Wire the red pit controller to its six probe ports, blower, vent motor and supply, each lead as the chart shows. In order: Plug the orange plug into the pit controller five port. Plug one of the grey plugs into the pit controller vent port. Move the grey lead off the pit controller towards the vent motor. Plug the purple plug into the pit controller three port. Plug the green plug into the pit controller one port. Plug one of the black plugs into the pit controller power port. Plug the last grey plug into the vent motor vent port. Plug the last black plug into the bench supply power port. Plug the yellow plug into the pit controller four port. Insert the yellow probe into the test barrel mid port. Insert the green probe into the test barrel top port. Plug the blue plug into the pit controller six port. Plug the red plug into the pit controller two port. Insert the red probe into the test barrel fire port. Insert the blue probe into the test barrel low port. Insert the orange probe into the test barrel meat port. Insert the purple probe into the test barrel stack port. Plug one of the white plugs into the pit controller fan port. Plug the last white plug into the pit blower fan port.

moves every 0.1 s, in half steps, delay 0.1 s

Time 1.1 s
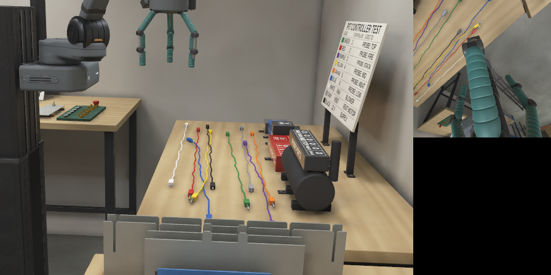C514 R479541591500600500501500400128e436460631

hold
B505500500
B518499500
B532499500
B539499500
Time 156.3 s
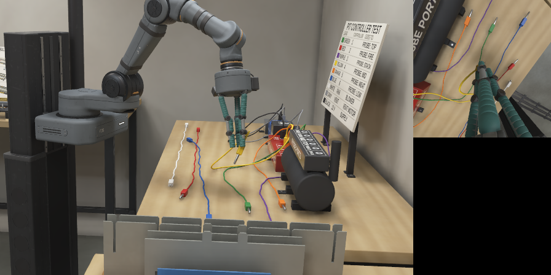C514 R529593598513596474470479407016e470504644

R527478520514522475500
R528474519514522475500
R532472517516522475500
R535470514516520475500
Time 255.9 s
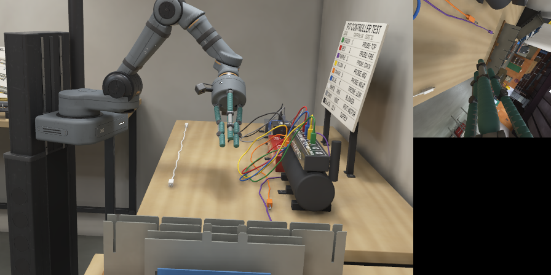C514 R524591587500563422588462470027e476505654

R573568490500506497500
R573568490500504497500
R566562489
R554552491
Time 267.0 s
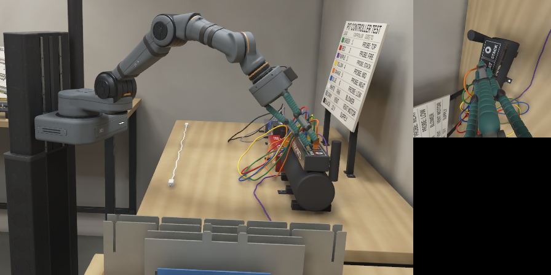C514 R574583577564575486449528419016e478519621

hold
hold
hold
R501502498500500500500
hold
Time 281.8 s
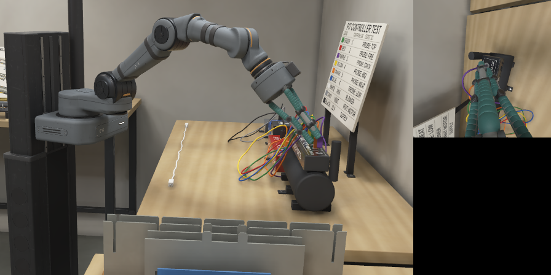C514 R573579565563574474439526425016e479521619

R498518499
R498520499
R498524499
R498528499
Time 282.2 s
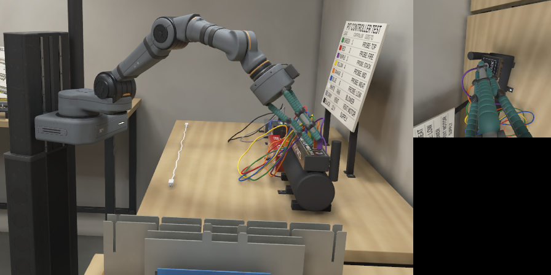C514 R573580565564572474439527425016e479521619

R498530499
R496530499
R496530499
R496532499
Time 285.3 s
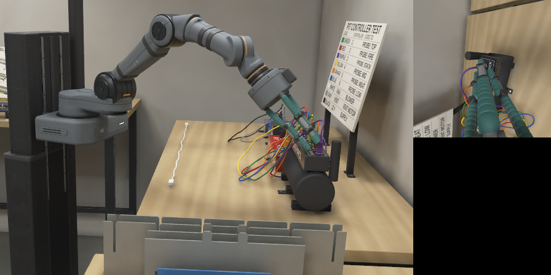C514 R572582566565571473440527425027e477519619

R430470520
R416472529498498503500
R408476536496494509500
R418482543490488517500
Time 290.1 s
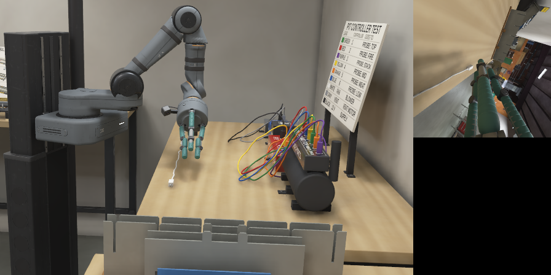C514 R494607620501549413585454475027e486512682

R454528495e492524501
R446538495502500501500
R458538493e498532509
R472534494e495530504
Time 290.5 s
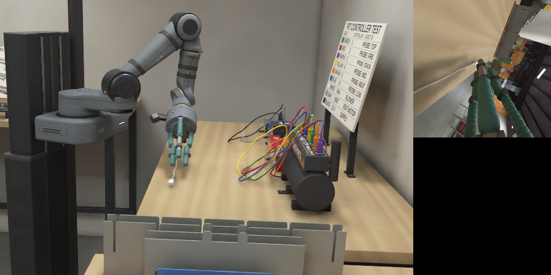C514 R485613619501548412586454476027e485518683

R485526494e498522499
R494516498e500512497
R499508502
hold
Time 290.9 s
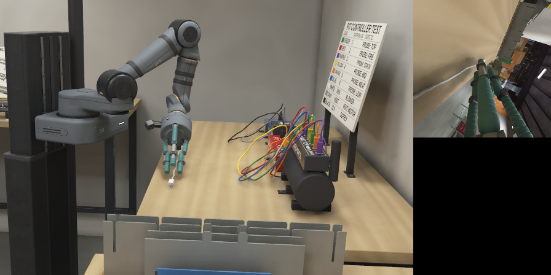C514 R482618618501548413586455476027e485523684

hold
R500500490
R500500477
R499500464e490496460
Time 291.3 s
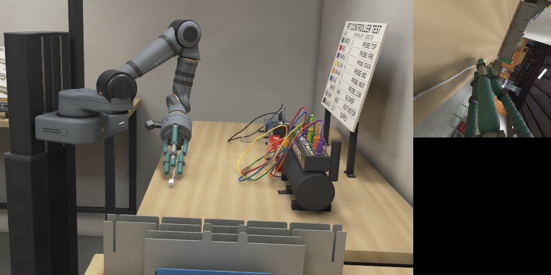C514 R482619616501549413586455476027e485523683

R498500459502500501500
R500504457503500502500
R499508462
R499514474
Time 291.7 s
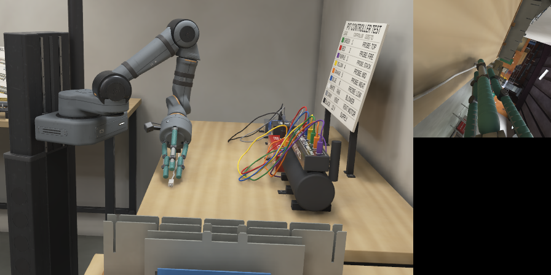C514 R482619607500550414586456474027e484523673

R498516489500500500500
R500512497
R502508501
hold
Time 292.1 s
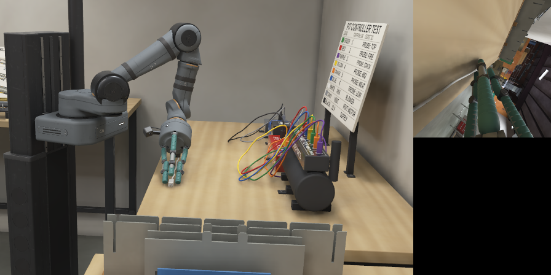C514 R481622605499550413586457474027e486526670

hold
R503504500500500500490
R503504500500500500490
R503504500503500500490
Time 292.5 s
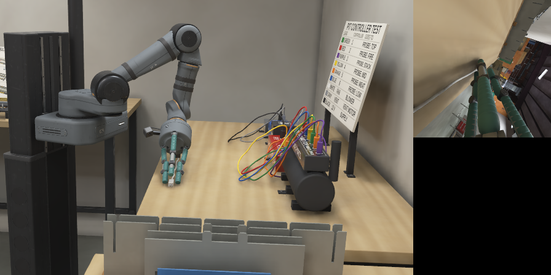C514 R481622605499549413586457475026e486526670

R503502500503500500476
R500500500500500500500
hold
hold
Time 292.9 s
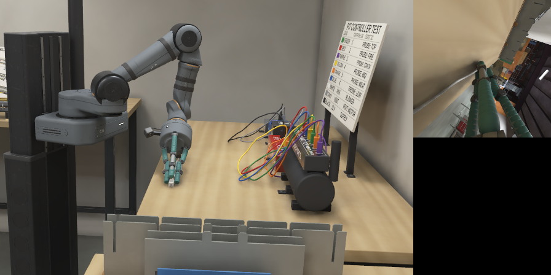C514 R482622605499550413586457474017e486526670

hold
hold
hold
R508484509
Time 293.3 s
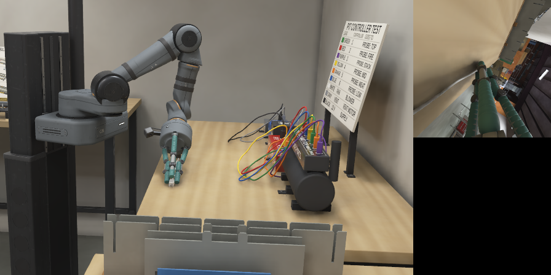C514 R482622605499550413586457474016e486526670

R520468517e474464498
R540458527502502497500e463456492
R557458530506504495500e473458490
R575458536510508493500e481456488
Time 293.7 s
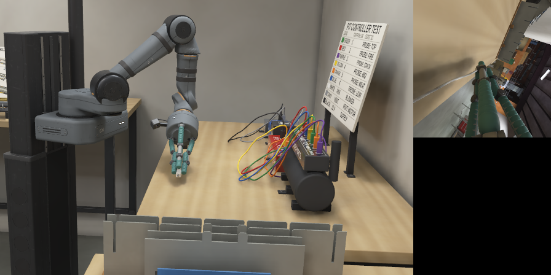C514 R488615609499552415585456472016e481520669

R587456540513510490500e487466490
R587456540516514485500e489468492
R584460538522516481500
R580462537523516480500
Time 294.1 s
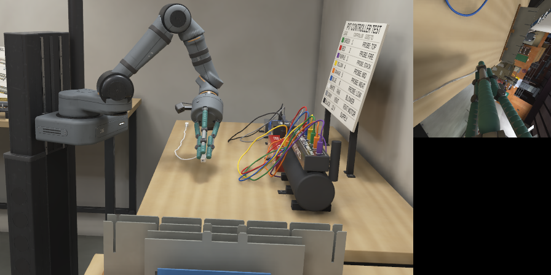C514 R506606619496563422578454458016e478511666

R574464535523516480500
R566466535524516481500
R562466534526518479500
R559466534524518478500
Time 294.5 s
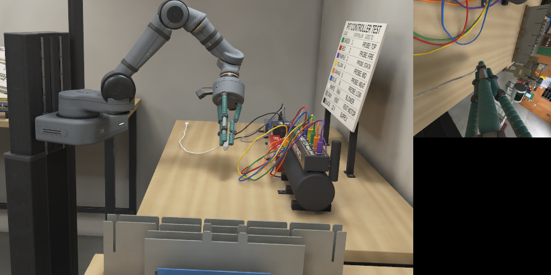C514 R522598627496577437564453439016e477508664

R555466534524518478500
R548468536526518479500
R544468535526516479500
R541466536526516479500
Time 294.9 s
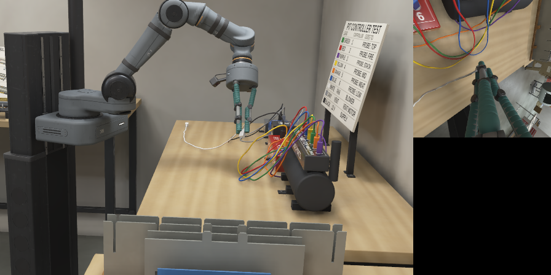C514 R534590635501588453547458422016e477507663

R538466536526518479500
R533466540526518479500
R530466540527516480500
R526468542527516480500
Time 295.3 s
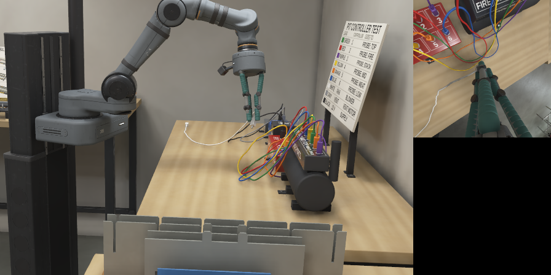C514 R542583644510595471530469410016e476506661

R525468544527516480500
R521472548526516482500
R522474551529518482500
R522480554529516482500
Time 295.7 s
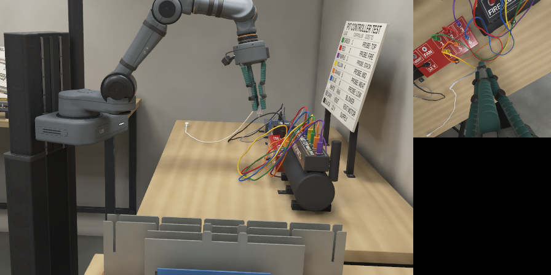C514 R547576655521597489515486402016e473504659

R522486554529516482500
R526494555529516482500
R532504557529516482500
R546516559527516480500
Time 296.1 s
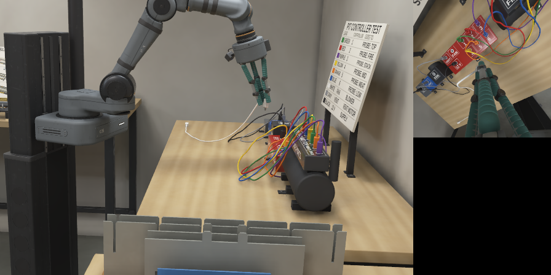C514 R552573667534594507501507400016e469502658

R556528562526516482500
R565540564520512487500
R573548560513508490500
R576556555508504493500
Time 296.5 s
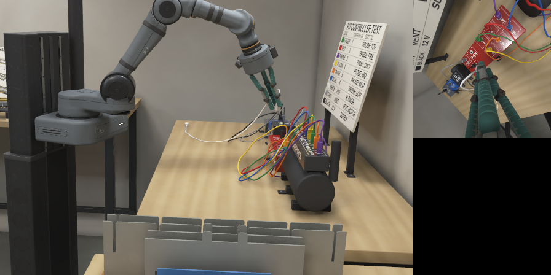C514 R565580681544588518492524403016e472504660

R574560548502502497500
R564560538
R552556527
R537548518
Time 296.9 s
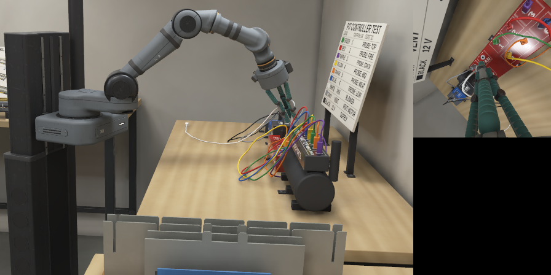C514 R580593691546587519490526404016e487515667

R524540511
R514530505
R508520503
hold
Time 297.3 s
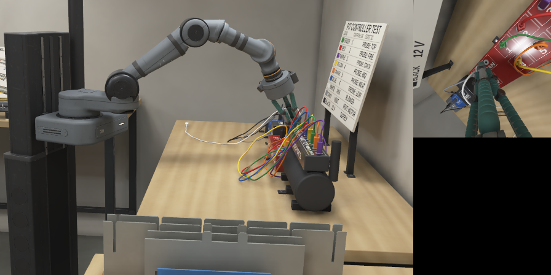C514 R584601693546587519491526404016e493521670

R500502500
hold
hold
R500502497
R500506497
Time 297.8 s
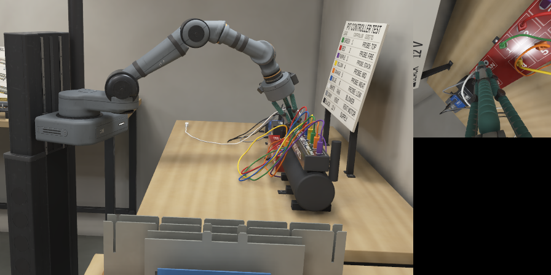C514 R585601693546586519491526404016e494522670

R500508497
R500510500
R500510500
R500510500
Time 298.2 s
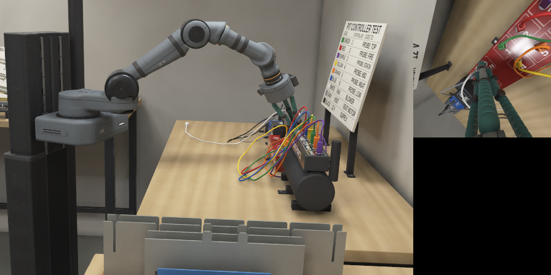C514 R585603692546586519491526404016e494522669

R500510500
R500510500
R500510500
R499510502
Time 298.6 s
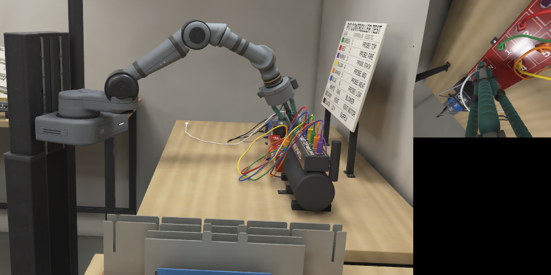C514 R585605692546587519491526404016e495523669

R500510500
R500514500
R500516500
R500520500
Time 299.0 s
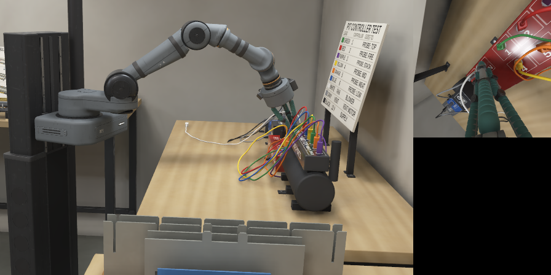C514 R585606692547586519491526404016e495524669

R500524500
R500526500
R500530500
R500534500
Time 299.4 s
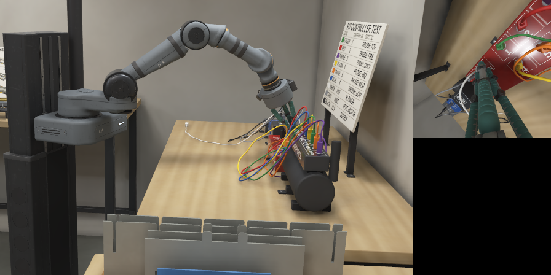C514 R584607692548585519492527404016e495524669

R500538500
R500540500
R498538499
R503504500499500504500
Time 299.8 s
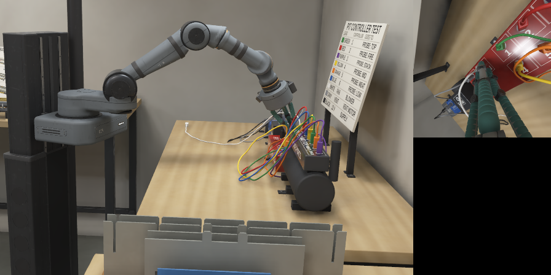C514 R585608692549585520492527404016e495524669

hold
hold
hold
hold
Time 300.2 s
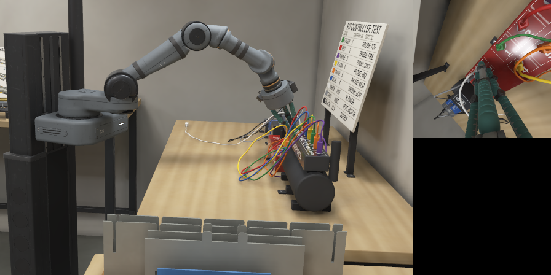C514 R585608693548586519491527404016e495524669

hold
R502502501
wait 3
R500500500
hold
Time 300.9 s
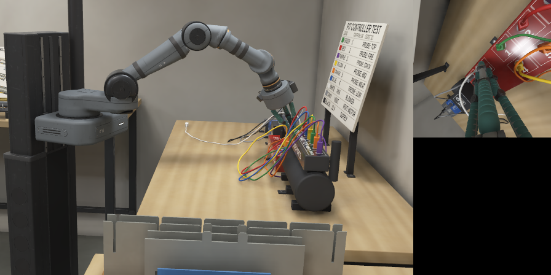C514 R585608693547586519491526404016e495524669

hold
hold
R500500500500500500511
hold
hold
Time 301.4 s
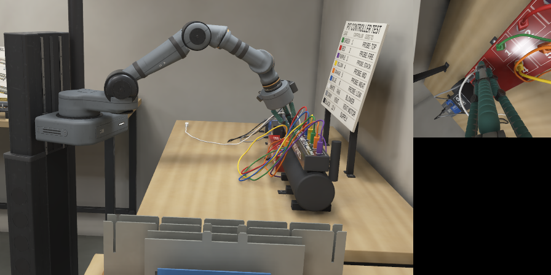C514 R585608693547586519491526404018e495524669

hold
R498500499
R492486494499500502500
R484466488
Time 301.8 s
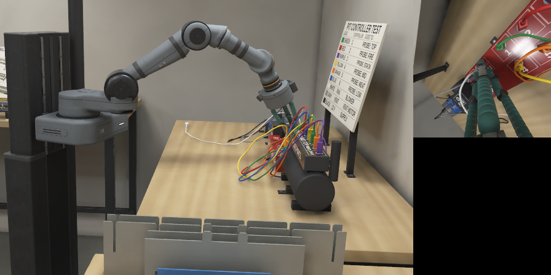C514 R584608692547586519491526404027e495524669

R478442483
R473424480500500503500
R467414488506506509500
R461416498509514514500
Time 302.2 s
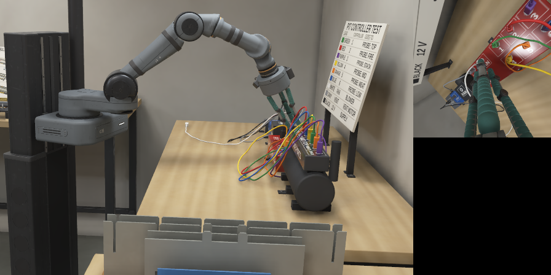C514 R579594688546587519490526404027e489517667

R459434512513520520500
R460456520516522522500
R463472530516524525500
R462482534516524525500
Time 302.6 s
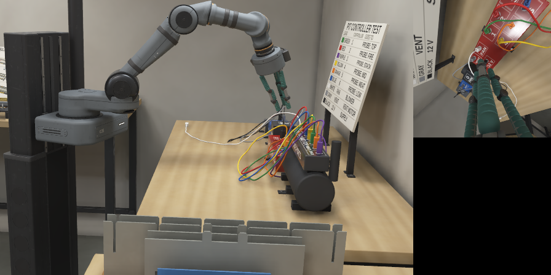C514 R570580691537590522472533410027e485512667

R459488542516524525500
R455492546518524523500
R452498551518524523500
R448504556518524526500
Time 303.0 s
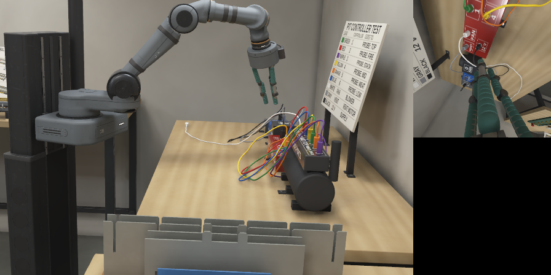C514 R561578700524593528449537422027e484511671

R446508562518524526500
R444512565518524523500
R441514566518524523500
R440516567518524523500
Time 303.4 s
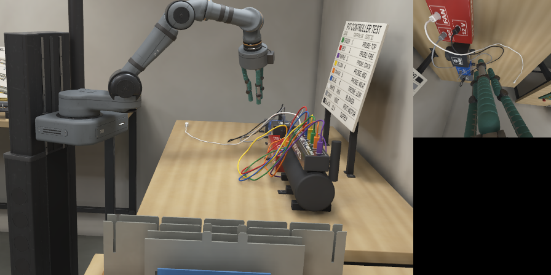C514 R547580716512592538427534441027e480508675

R443518570516524525500
R442520571516524525500
R442522571518522523500
R443524570518522523500
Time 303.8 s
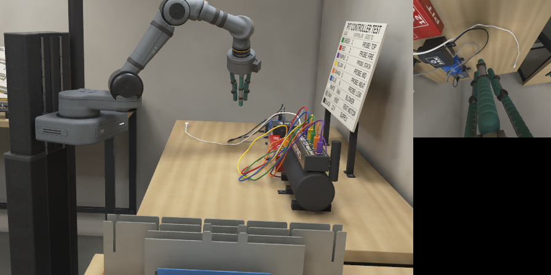C514 R535584729504588547413526458027e477505678

R445524566518524523500
R445524566519524524500
R444522565519522524500
R446522565518522523500
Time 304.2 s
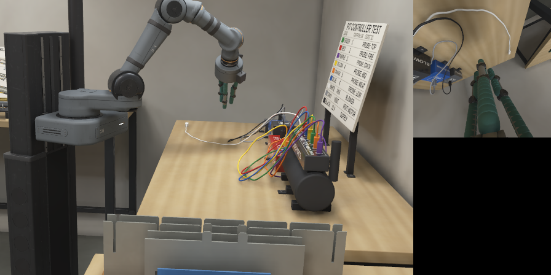C514 R522590744498581558404514478027e474504682

R449522562518524523500
R450522560518524523500
R452522557518522523500
R454522555519522524500
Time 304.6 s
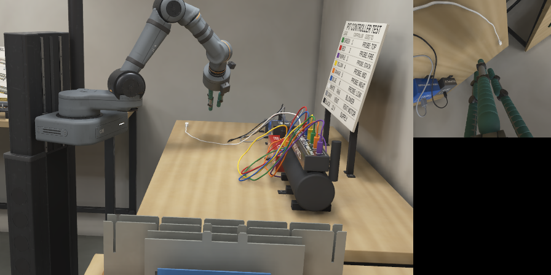C514 R511595757496573569400497497027e472504686

R455520554518524523500
R457520550518524523500
R456520549518524523500
R457520550519524524500
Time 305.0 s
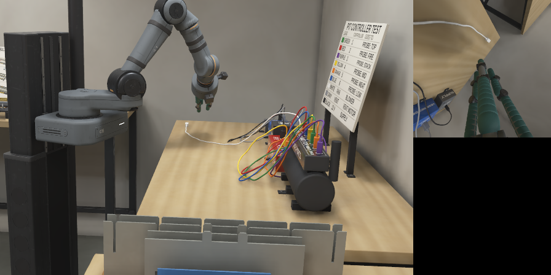C514 R500599769497562578403479513027e473505692

R454524555518524526500e509524544
R451528556516522522500
R452532551512518517500
R458538546507512510500
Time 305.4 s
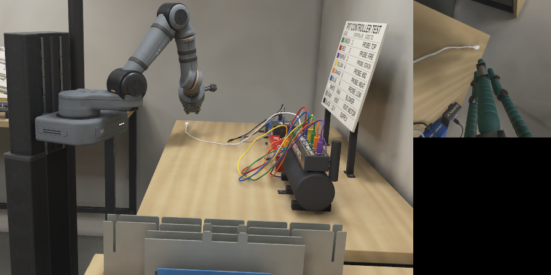C514 R489606780501552585412460525027e474510702

R472542531
R485538516
R494528505
R498520503
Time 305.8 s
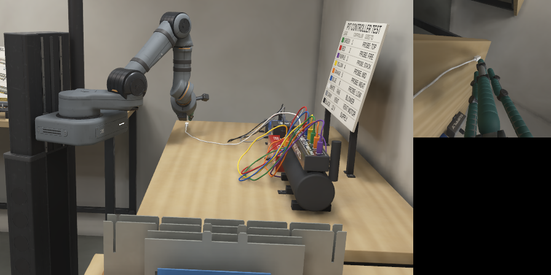C514 R484614786502550586414457527027e476518715

hold
hold
hold
R500500500
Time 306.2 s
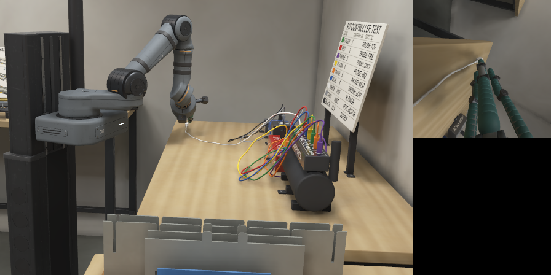C514 R483616786502550586414457527027e477520717

hold
R502500511
R504500521
R504504531500498500500
R504508538500494500500
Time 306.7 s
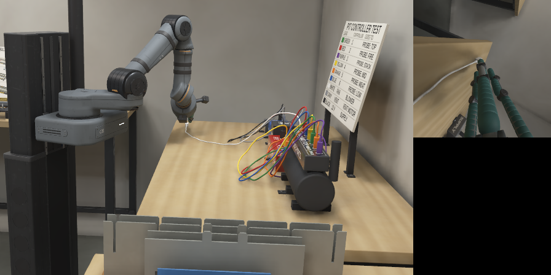C514 R484616789502550586414457527027e477520718

R504516538
R503522532501498498500
R503522520
R501518508500500500500
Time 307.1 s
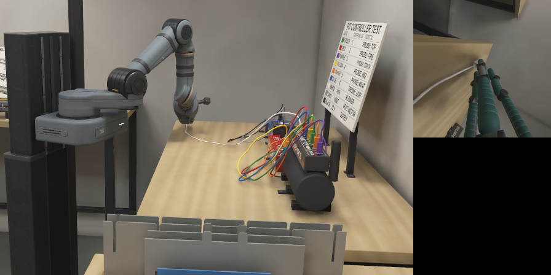C514 R485619797499550587413457524027e478524723

R502512501
hold
R500502500
hold
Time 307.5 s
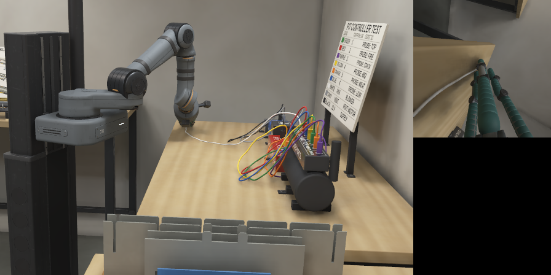C514 R485622798499550587413457524027e479527725

R500500500500500500472
R500500500
hold
hold
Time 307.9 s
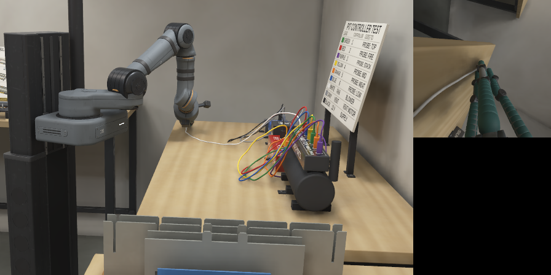C514 R485622798499550587413457524018e479527725

hold
hold
hold
hold
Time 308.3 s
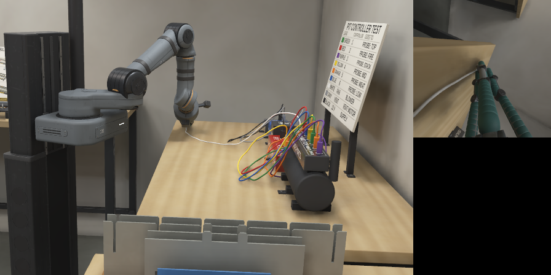C514 R485622798499550587413457524016e479527725

hold
hold
R502482491
R509464482498498499500
R520452470495492494500
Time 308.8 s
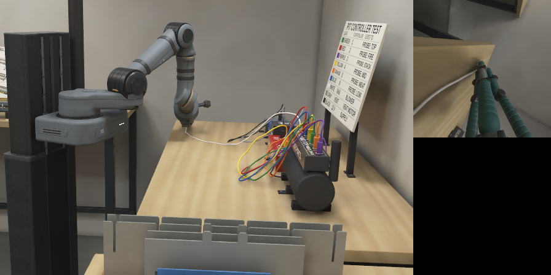C514 R485621797499550587413457524016e478526724

R530448463488486489500
R539454462484482485500
R539462464482480481500
R540468467481480478500
